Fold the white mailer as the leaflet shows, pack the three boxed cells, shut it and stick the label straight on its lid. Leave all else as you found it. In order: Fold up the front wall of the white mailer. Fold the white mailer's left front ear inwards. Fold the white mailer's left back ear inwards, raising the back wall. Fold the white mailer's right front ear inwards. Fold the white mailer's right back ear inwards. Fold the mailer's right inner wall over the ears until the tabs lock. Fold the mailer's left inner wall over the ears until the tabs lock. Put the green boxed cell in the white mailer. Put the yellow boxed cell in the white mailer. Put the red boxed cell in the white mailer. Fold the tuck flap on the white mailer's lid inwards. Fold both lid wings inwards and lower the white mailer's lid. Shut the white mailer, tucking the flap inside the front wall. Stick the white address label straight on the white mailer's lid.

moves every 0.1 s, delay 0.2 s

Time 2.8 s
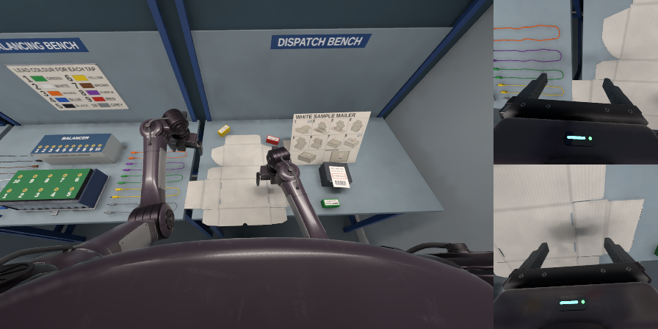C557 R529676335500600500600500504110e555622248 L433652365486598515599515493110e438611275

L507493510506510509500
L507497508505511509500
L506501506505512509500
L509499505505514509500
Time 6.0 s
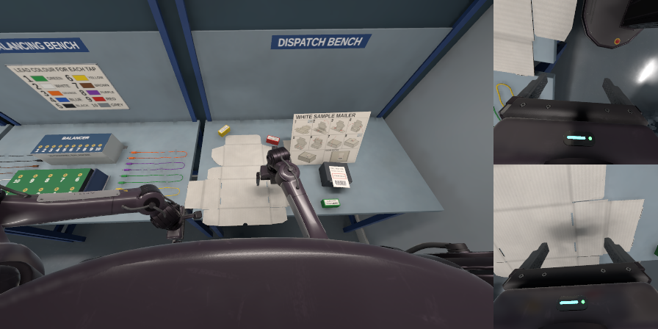C557 R529676335500600500600500504110e555622248 L435683285496600499512500401110e380568268

hold
hold
L502499499
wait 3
R500499499
R498498503502500500500
R494496510505501500500
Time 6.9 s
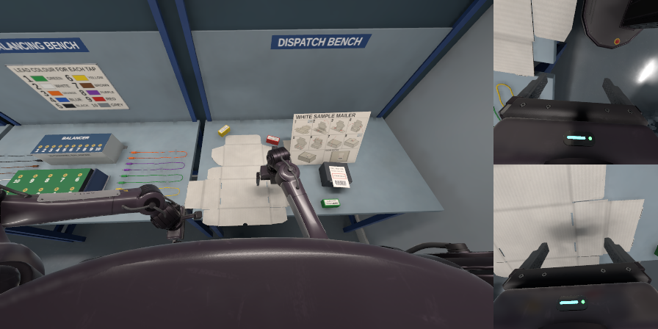C557 R529676335500600500600500504110e555622248 L435683285496600499512500401110e380568268

R488494517508501500500
R481490524512501500500 L501499499
R474487529515502502500
R468485532517502504500e509496520
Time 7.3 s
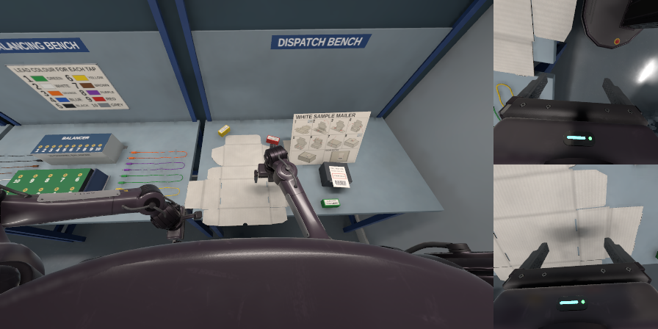C557 R526675340500600507600499503110e556622251 L435683285496600499512500401110e380568268

R460483532519501506500e513495524
R454482529519499509500e513493526
R447481524518497513500e513490528
R442483517516493515500e514487532
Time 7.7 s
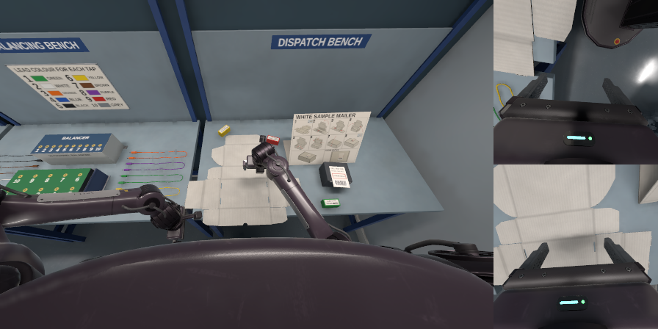C557 R511668354496595531600504501110e560620259 L436683285496600499512500401110e380568268

R442489507512489516500e515484535
R448497496506486516500e516480536
R462506485500485514500e517476536
R479516477493486511500e517474534
